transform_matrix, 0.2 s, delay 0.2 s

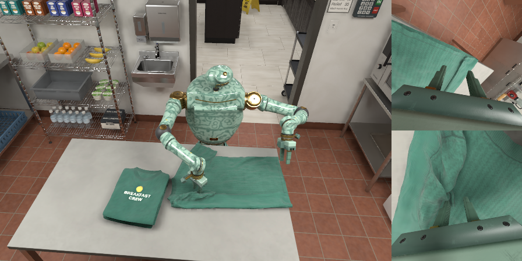R 622 -111 22, 0 1 -100, -72 -70 0, 31. L 513 380 143, 50 -2 -87, 83 29 47, 48. Base. Camera 1569 -104 1297, -75 -1 -66, -1 100 0
right matrix: 0.698 -0.716 -0.003 0.622 -0.716 -0.698 0.009 -0.111 -0.009 -0.004 -1.000 0.022; gripper: 0.031
left matrix: -0.243 0.832 0.499 0.513 0.956 0.293 -0.024 0.380 -0.166 0.471 -0.866 0.143; gripper: 0.048
base: 0.000 0.000 0.000

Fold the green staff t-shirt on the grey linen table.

right matrix: 0.698 -0.716 -0.002 0.622 -0.716 -0.698 0.009 -0.111 -0.008 -0.005 -1.000 0.019
